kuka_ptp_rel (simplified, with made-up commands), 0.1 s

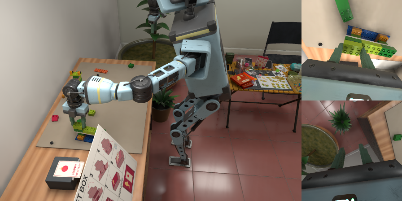R joints 112 70 -71 134 104 -104 77, 337 -297 202, 0 0 -100, 19 98 0, 39. L joints 109 58 -88 54 80 -88 85, 559 600 101, 1 16 -99, -100 2 -1, 46. Torso joints 445. Base. Camera 78 1271 963, 13 -72 -68, -98 -18 1

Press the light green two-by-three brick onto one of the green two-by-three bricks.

R: PTP_REL {A1 0.04, A2 -0.17, A3 -0.01, A4 -0.08, A5 0.01, A6 -0.06, A7 0.10}
L: PTP_REL {A1 -0.39, A2 -0.23, A3 0.12, A4 -0.65, A5 0.22, A6 0.33, A7 -0.40}
L: GRIP(36.4)
